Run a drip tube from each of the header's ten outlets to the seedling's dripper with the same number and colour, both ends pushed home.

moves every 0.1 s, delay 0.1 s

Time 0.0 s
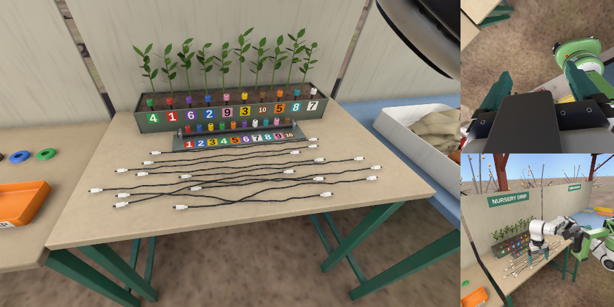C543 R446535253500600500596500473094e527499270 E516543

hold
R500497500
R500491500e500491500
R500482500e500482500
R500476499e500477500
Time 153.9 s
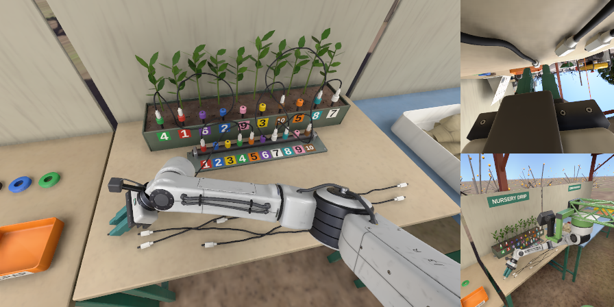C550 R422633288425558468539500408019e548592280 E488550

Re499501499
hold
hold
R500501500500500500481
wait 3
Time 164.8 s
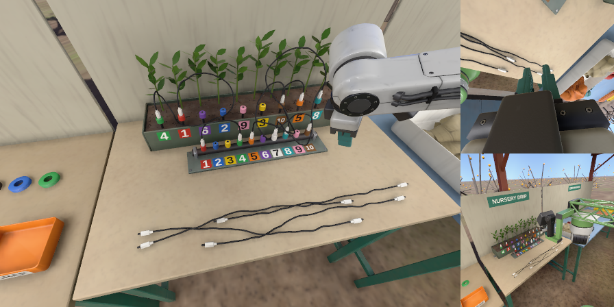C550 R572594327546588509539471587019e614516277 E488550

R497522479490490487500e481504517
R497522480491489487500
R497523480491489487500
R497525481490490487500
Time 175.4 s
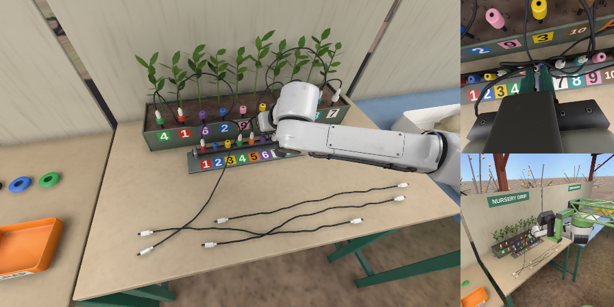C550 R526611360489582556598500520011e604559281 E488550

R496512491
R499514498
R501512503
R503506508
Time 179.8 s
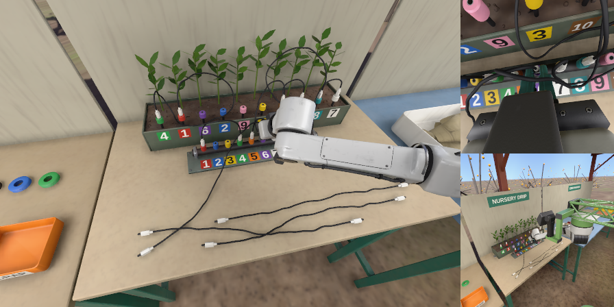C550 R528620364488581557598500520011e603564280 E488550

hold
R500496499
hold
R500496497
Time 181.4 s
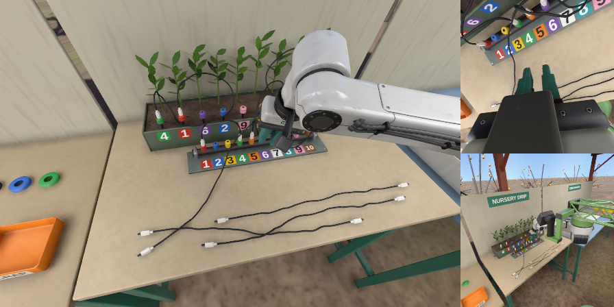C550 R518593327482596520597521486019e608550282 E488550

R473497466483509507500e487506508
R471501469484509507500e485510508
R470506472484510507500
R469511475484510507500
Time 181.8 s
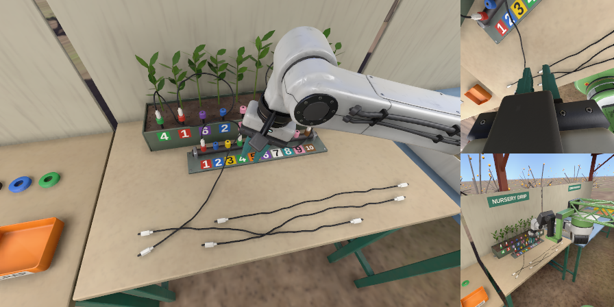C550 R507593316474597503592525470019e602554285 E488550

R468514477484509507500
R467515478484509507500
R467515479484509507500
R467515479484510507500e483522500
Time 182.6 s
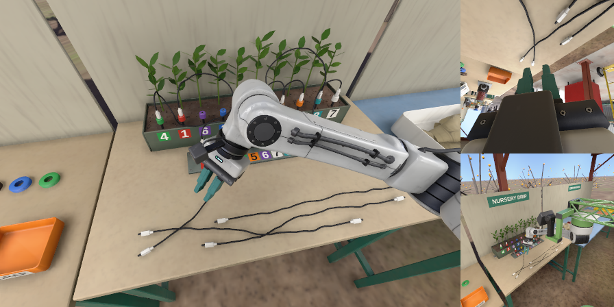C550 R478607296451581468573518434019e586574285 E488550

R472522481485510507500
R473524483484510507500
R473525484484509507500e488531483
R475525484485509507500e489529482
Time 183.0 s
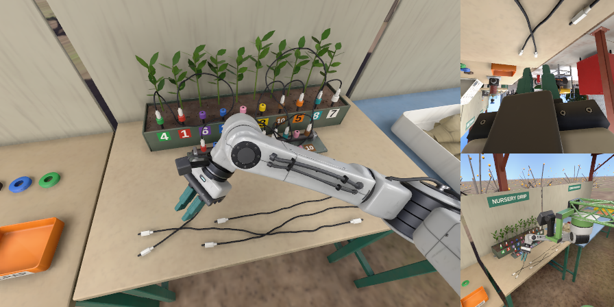C550 R467618289439567459561508421019e581587278 E488550

R477523485487508506500
R483517489490507505500
R489512493493505503500
R495506497
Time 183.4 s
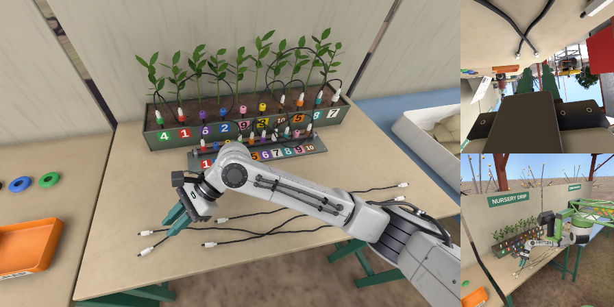C550 R460624285431558456554501416019e577597272 E488550

hold
hold
R500499500
hold
R496501497
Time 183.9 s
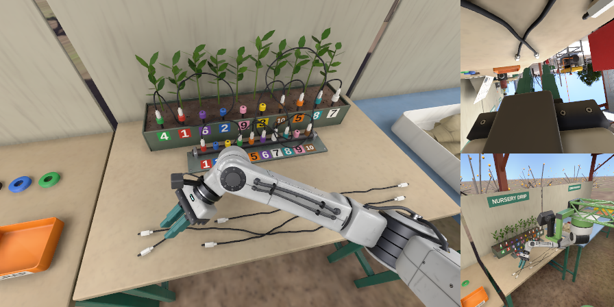C550 R460624285431558456554500416019e577597271 E488550

R489505493
R480509487
R473512483
R473514482e481507498
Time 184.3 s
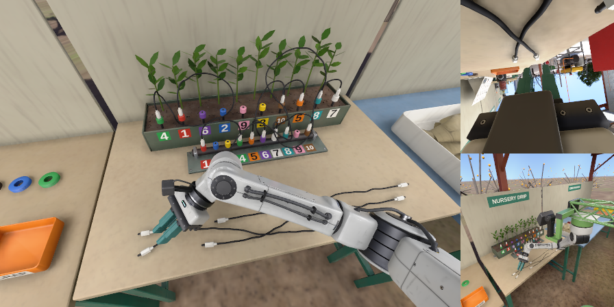C550 R452628280431558456554500416019e571599271 E488550

R478515486e485506498
R485513491e490505497
R492512495e494504496
R497508498e498503497
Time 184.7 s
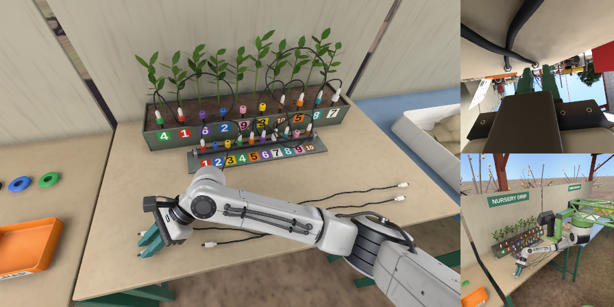C550 R445634276431558456554500416019e566601270 E488550

Re500502498
hold
hold
R500501500500501500481
hold
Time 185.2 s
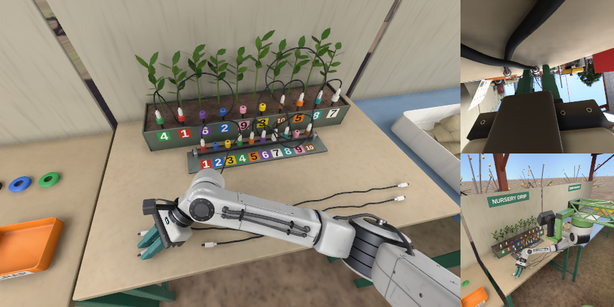C550 R445634276431558456553500415019e566602270 E488550

R499501499500500500500
hold
hold
hold
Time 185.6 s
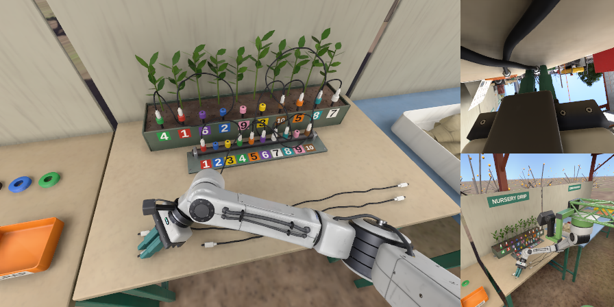C550 R445634275431557456553500415011e566602270 E488550

R500498501
R500494501
R501485503502499499500
R503476506505497498500
R506469511509494496500e501475524
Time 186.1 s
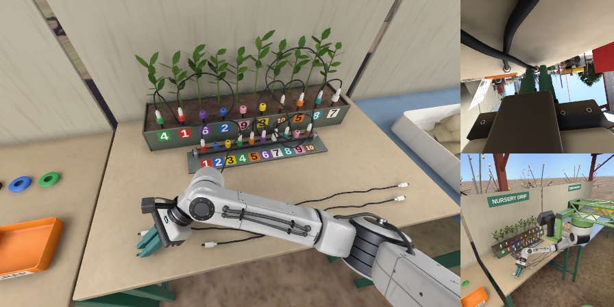C550 R446629277432560457555502416011e566599272 E488550

R508466516512492495500e500467530
R510465519514491494500e499463532
R510464519515491494500e497462530
R510463520515491493500e496460528
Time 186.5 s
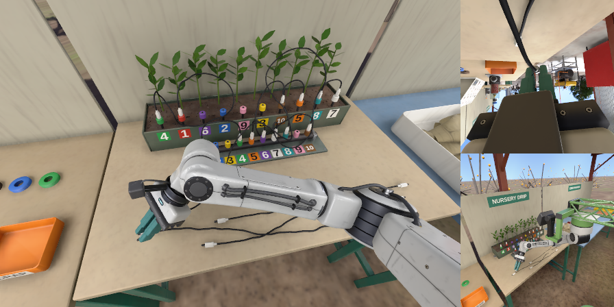C550 R449616283441571461564511424011e566584285 E488550

R510463521515490493500e494458525
R511465522515490493500e494458522
R511466522515490494500e495459519
R512470525515491494500
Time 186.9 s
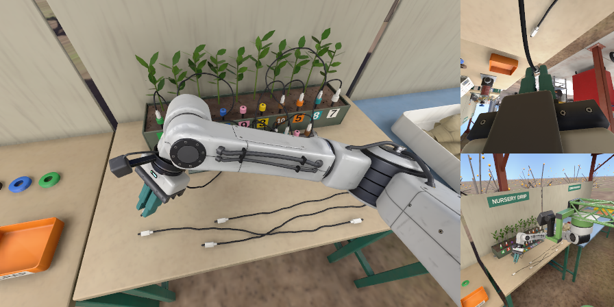C550 R454600293455585473576521439011e563567294 E488550

R514475529515491493500
R516482534515491493500
R518487537515490493500
R519490538516490493500e504473506
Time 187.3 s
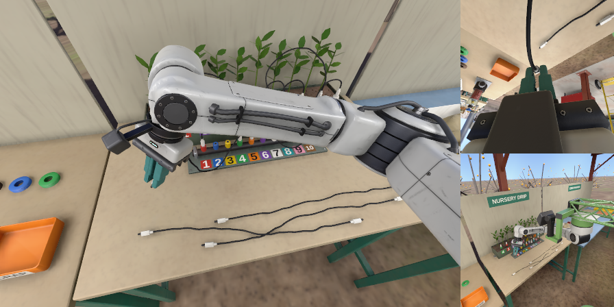C550 R460591307466593487586525455011e563554299 E488550

R519491539516491493500
R519491540516491494500
R519491540515491494500
R519491539515491493500
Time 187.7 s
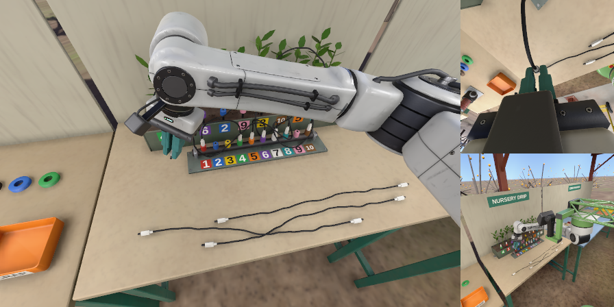C550 R467588321474597503592525471011e565545300 E488550

R518490539516491493500e506482501
R518490539516491493500e506480501
R518490539516490493500
R515494539515490494500
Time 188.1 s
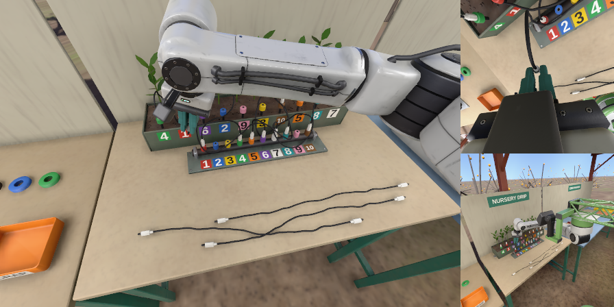C550 R476583340484596524598519492011e567538301 E488550

R511500539515491494500
R505508539515492494500
R499516538515491494500e492503501
R495521537514491494500e488507501
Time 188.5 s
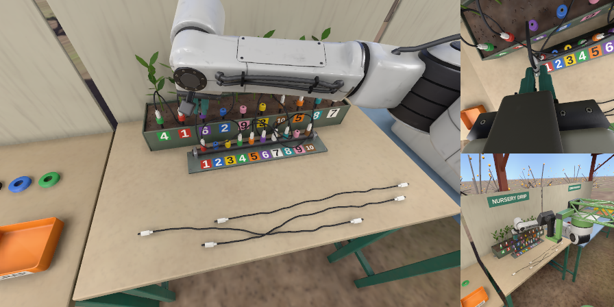C550 R479585355487591539599511506011e566538301 E488550

R494523536513492495500e486511501
R494522531511494496500e488511500
R495519526508496497500
R496514518505497498500
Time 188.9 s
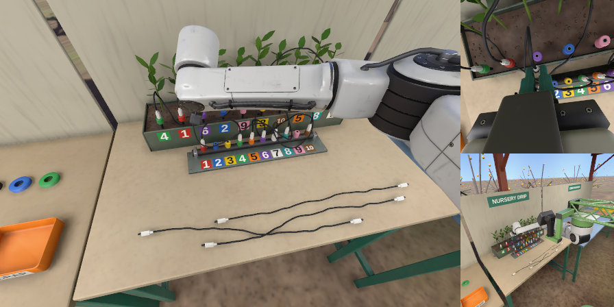C550 R477594369489584553598502518011e560542301 E488550

R497510512503498499500
R498506506502499500500
hold
hold
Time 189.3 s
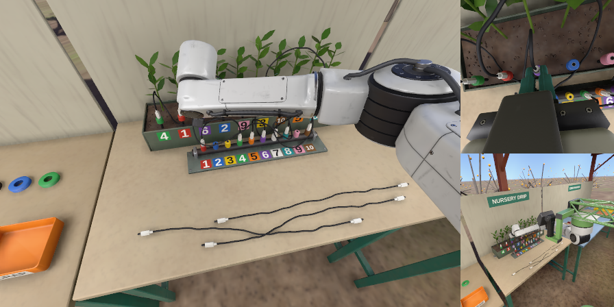C550 R475598374489582556598500520011e558544301 E488550

hold
R500502500501500501500
R500504500502500501500
R501506499
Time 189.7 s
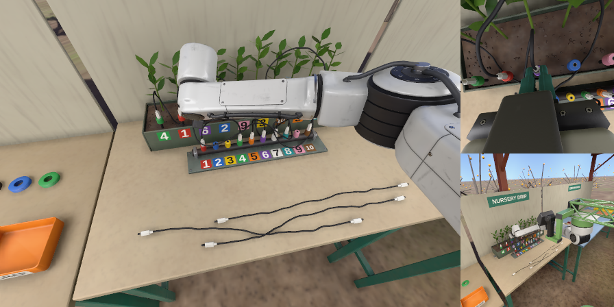C550 R475599374488581557598500520011e558545301 E488550

R500507499
R500509499499500500500
R500510499498500500500
R500515499497500499500
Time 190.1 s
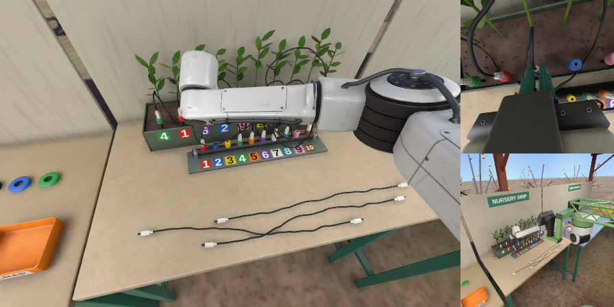C550 R476601374488581558598500520011e559547301 E488550

R500519499496500499500
R500523499e495507499
R500526499495500499500e494506499
hold
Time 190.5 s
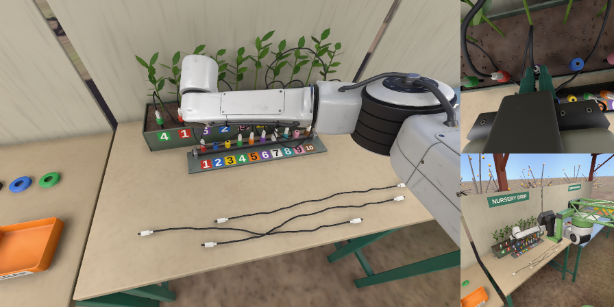C550 R475603374488581558598500520011e558548301 E488550

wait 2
R500520498
R500509499498500499500
R500497499500500500500
R500495499
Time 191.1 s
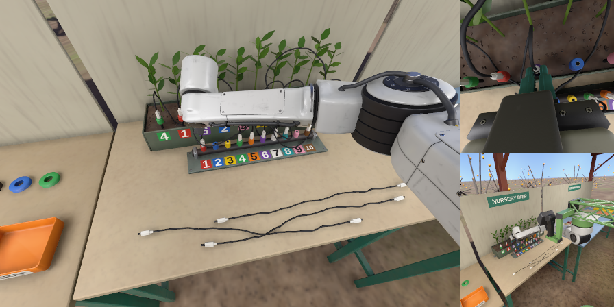C550 R476603374488581558598500520011e558547301 E488550

R500494499
hold
hold
R500494499501500500510
R500494499501500500509
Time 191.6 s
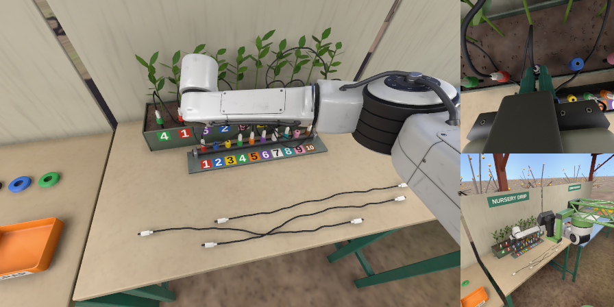C550 R476603374488581558598500520011e558547300 E488550

hold
hold
hold
hold
R500498498
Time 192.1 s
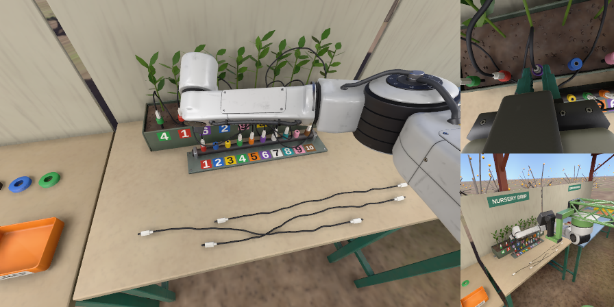C550 R476601374488581558598500520020e559547301 E488550

R501494495
R502485489498501501500e507490501
R503475481496503503500e512485501
R505469475493506505500e513484501
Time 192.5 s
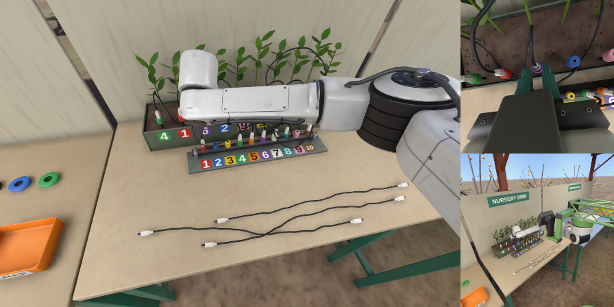C550 R476597370488581557598501519020e562543301 E488550

R506469470490509507500e514486500
R507476468487510508500e514492499
R508487467486511508500e514499498
R509497468486511509500e516504497
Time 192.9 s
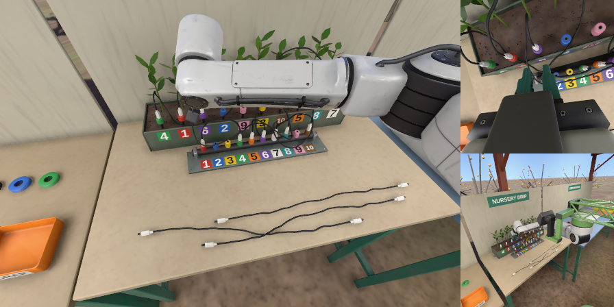C550 R479586358486588546599513505020e568540300 E488550

R509502468486511509500
R510504468486512509500
R509505468486512509500
R509503469486511509500e519514493
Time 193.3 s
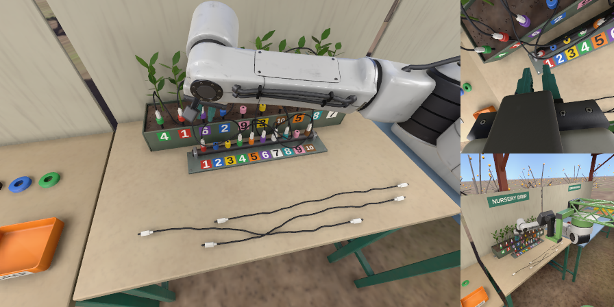C550 R483587344480593531596525485020e576545298 E488550

R509503469486511509500e520513492
R509504468486511509500e519516491
R508504468486511509500e518518490
R508503469486511509500e520520488
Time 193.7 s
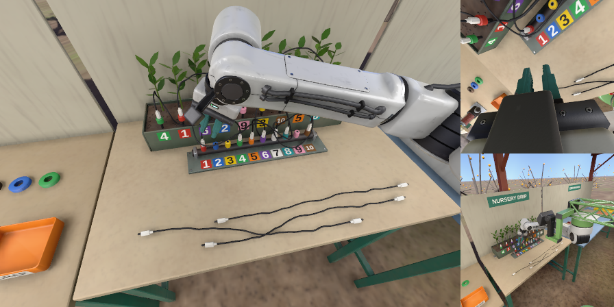C550 R486588331472595516588532464020e584552294 E488550

R508502469486511509500e520520487
R509504470486511509500e520521485
R510506472487511509500
R511510475487511509500
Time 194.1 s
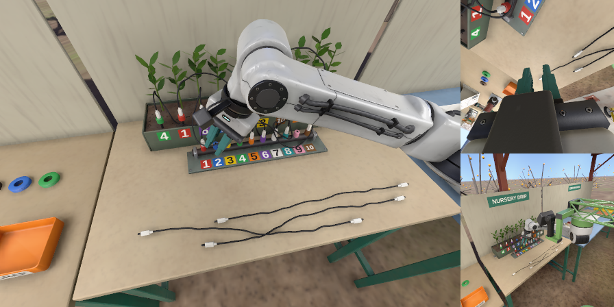C550 R491590317459591502574534442020e592561288 E488550

R513515479486511509500
R514520482486511509500
R515521484486511509500
R515522485486511509500
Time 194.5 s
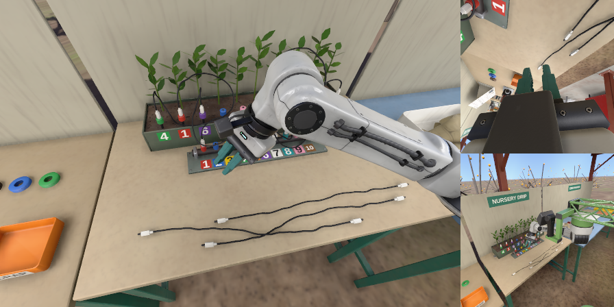C550 R496597310448585493560531427020e600575276 E488550

R515523486486511509500e516530466
R514524487487511509500
R514525488487511508500
R512527489487511508500
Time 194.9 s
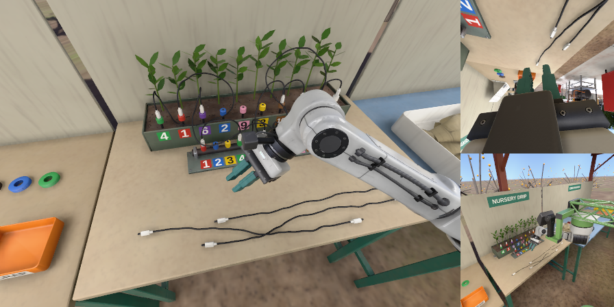C550 R502606304436575487544522413020e606588261 E488550

R511528491486511509500
R510528492487511509500
R510527493488510508500
R508522494490508507500
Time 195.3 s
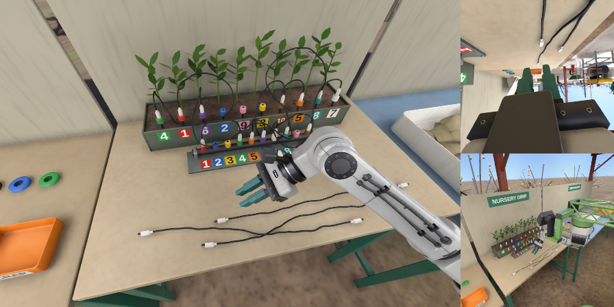C550 R506618301424564484527508404020e606600245 E488550

R506515496492506505500
R503509497495503502500
hold
R501501500500500500500
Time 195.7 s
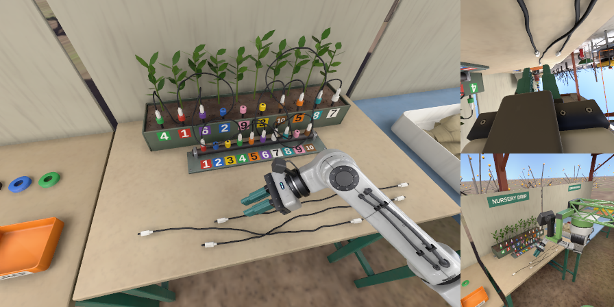C550 R508624299419557484519500402020e605603239 E488550

hold
hold
R491503498e498500503
R481507497
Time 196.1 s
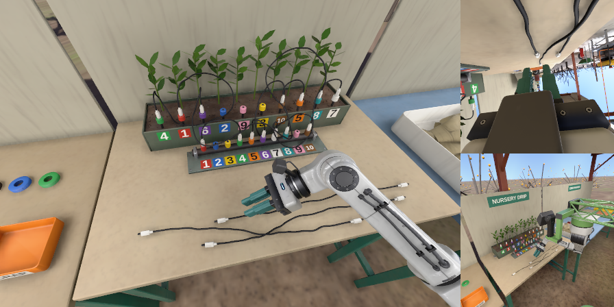C550 R507625299419557484519500402020e605603239 E488550

R472511495500501500500
R468513495
R471514495
R478515496
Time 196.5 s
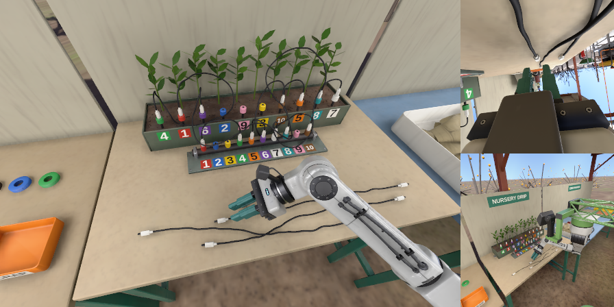C550 R497629297419557485519500402020e598607241 E488550

R487513497
R494510499
R498505500
hold
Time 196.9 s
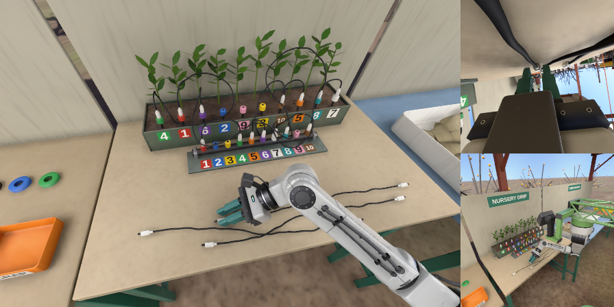C550 R492634296419557485519500402020e595609241 E488550

hold
R500501500500500500480
hold
hold
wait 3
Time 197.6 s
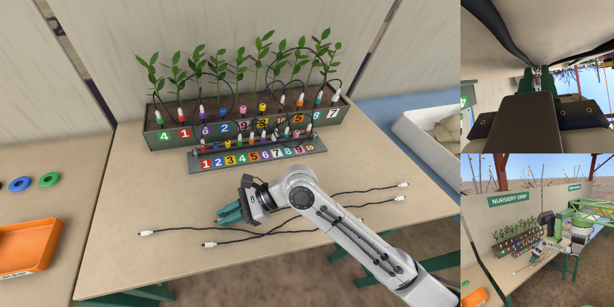C550 R492634296419557485519500402012e595609241 E488550

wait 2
R499498500
R499494500500500499500
R500487501502498498500
R501480503504496497500
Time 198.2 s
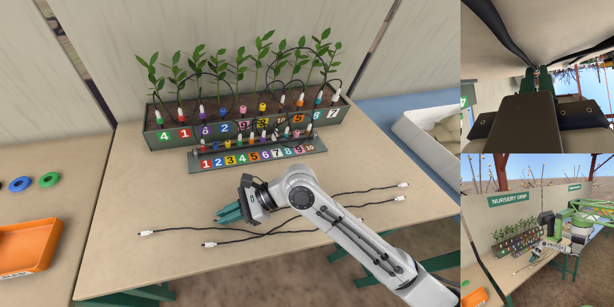C550 R492633296420558485519500402011e596608242 E488550

R501476505507494496500
R502475506510492494500e508480528
R502474507512490492500
R502475508513489491500
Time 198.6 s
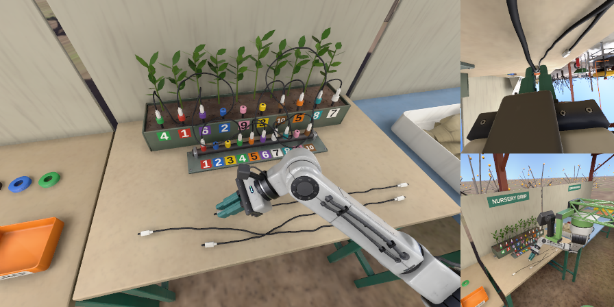C550 R492621299428567484531511406011e599600253 E488550

R502475508513489491500
R502475509513489492500
R502475509513489492500
R502475509513489491500
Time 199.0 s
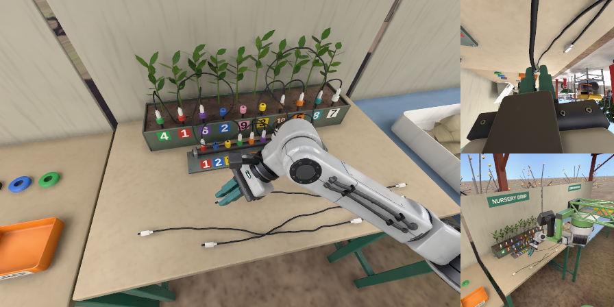C550 R493612302438577487546522414011e599589266 E488550

R502476510513489491500
R503479513513488492500e498466527
R504483516513489492500e498468523
R505486520513489491500
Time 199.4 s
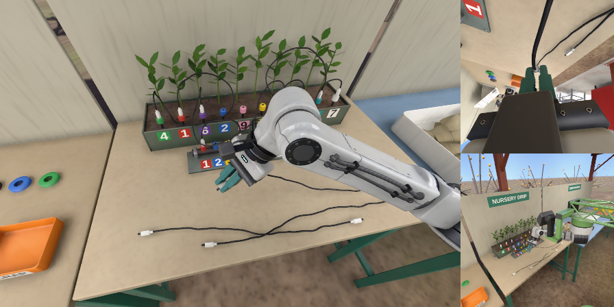C550 R494602308451587494564531430011e598576277 E488550

R505490522513489491500
R506491524513489491500
R507492524513489491500
R506491524513489491500
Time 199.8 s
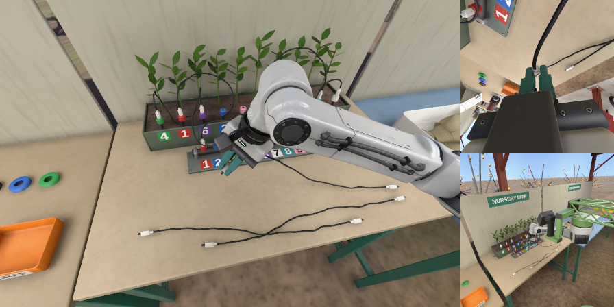C550 R497599318463593504579533448011e596566284 E488550

R506492525513489491500
R506491525514489491500
R506494525514489492500e497481508
R504498524513489492500e496484507
